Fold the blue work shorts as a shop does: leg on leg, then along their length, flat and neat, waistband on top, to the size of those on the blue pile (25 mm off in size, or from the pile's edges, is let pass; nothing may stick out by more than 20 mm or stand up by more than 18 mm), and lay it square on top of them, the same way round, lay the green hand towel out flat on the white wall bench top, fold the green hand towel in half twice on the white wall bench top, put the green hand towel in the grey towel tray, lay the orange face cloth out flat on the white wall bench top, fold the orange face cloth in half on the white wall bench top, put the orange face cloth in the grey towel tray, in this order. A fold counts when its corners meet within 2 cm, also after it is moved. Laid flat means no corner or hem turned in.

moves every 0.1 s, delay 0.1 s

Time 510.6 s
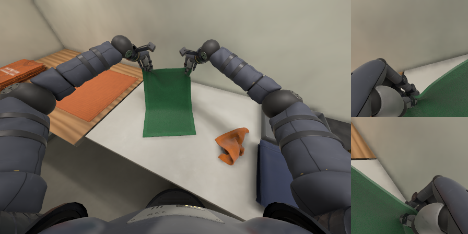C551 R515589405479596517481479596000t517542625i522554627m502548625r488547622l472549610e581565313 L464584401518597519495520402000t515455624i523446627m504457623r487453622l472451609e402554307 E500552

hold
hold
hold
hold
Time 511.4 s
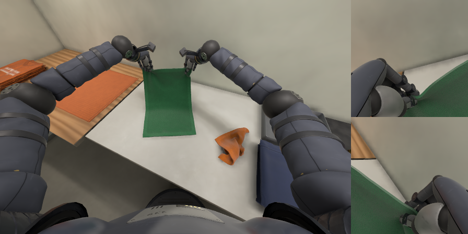C552 R515590402480596518481478596000t517542625i522554627m502548625r488547622l472549610e585567311 L464585398518596520495522403000t515455624i523446627m504457623r487453622l472451609e399554305 E500552

R502504473503501499500 L502504471503499501500e483504488
R502506475503501500500 L501506473503499501500
R502509476502500500500 L501508474502499501500
R502506477503500500500 L502507474502499501500
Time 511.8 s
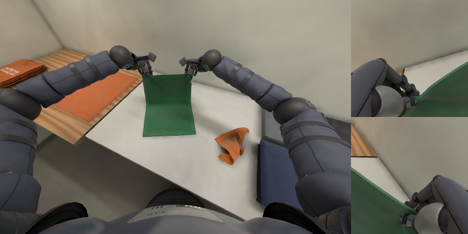C551 R516592391481595524483473595000t517542625i522554627m502548625r488547622l472549610e593570307 L465586387516595526496527404000t515455624i523446627m504457623r487453622l472451609e392556300 E500552

R502506476503500500500 L502507473503500500500
R501507476503500500500 L501507473504500500500
R501507477504500500500 L501509474504500501500
R502509477504500501500e513507488 L501510474503500501500e490504490
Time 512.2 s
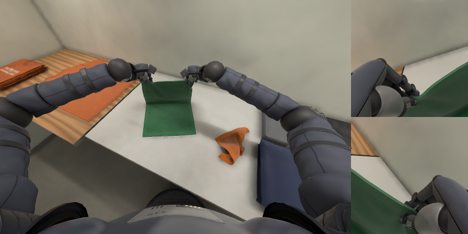C551 R516595381481594529483468593000t517542625i522554627m502548625r488547622l472549610e599574302 L466589376515594531497532405000t515455624i523446627m504457623r487453622l472451609e387559296 E500552

R502509477503500501500 L502510474503500500500
R502510478503500500500 L502510474503500500500
R502511478503500500500 L501512475503500500500
R501511478504500500500 L501512476504500501500
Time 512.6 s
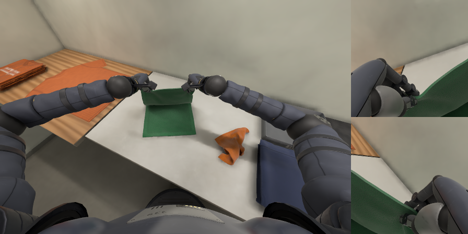C551 R517599372480592534483463591000t517542625i522554627m502548625r488547622l472549610e604578297 L467594365515592536496537407000t515455624i523446627m504457623r487453622l472451609e383563291 E500552

R501511478504500500500 L501513476504500501500
R502513479504500500500 L501515476504500501500
R502515479504500501500 L501516477504500500500
R502516479504500501500 L501517479504500500500e496510492
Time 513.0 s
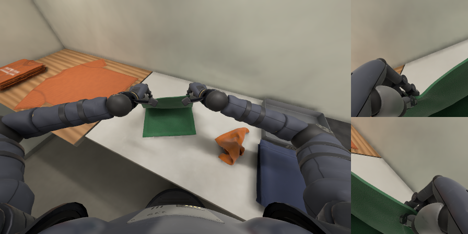C551 R518605362480590539483457589000t517542625i522554627m502548625r488547622l472549610e607584291 L467600355514590542496543410000t515455624i523446627m504457623r487453622l472451609e381568287 E500552

R501516480505500500500 L501518480504500501500
R502517481505500500500e506511486 L501519480505500501500
R502518482504500500500 L501520480505500500500
R501518482504500501500 L501521481505500500500
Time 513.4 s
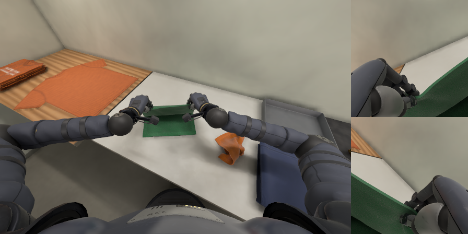C551 R518612354480587546483451586000t517542625i522554627m502548625r488547622l472549610e610589285 L468608346514587548496549413000t515455624i523446627m504457623r487453622l472451609e380574284 E500552

R501518482505500501500 L501522482505500501500
R501518484505500500500 L501522483504500501500
R501518485505500500500 L501522484504500500500e501513493
R501518485504500500500 L501523484504500500500
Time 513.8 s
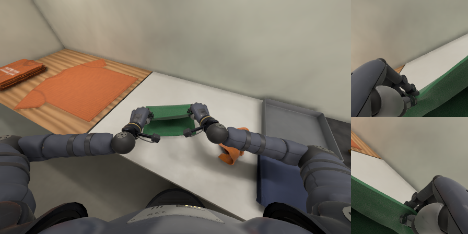C551 R519619347479583552484445582000t517542625i522554627m502548625r488547622l472549610e611596278 L468617339513583554496555416000t515454624i523446627m504457623r487453622l472451609e381581280 E500552

R501518486504500500500 L501523485504500500500
R501518488504500501500 L500524486504500501500
R501517490504500501500e502507488 L500523489504500501500
R501510494503499500500 L500515493503500500500
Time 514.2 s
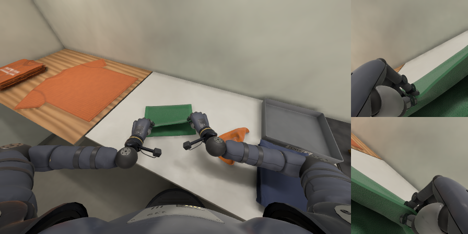C551 R519627342479580557484440578000t517542625i522554627m502548625r488547622l472549610e611600272 L469627333513580559495560420000t515454624i523446627m504457623r487453622l472451609e382588276 E500552

R501504498
R501501500500500500500
hold
hold
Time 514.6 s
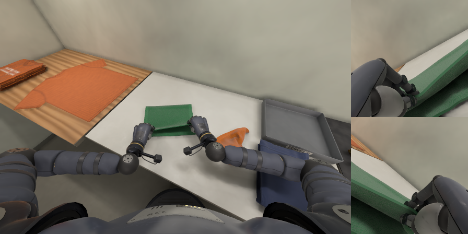C551 R519629341478579558484438577000t517542625i522554627m502548625r488547622l472549610e612600271 L469630332513579560495561421000t515454624i523446627m504457623r487453622l472451609e382589276 E500552

hold
R501502499500502500500 L500502498500499501500
R501504497500503500500 L500504496500497501500
R501506496500503500500 L500506495500496500500
R501506496500503500500 L501506496500496500500
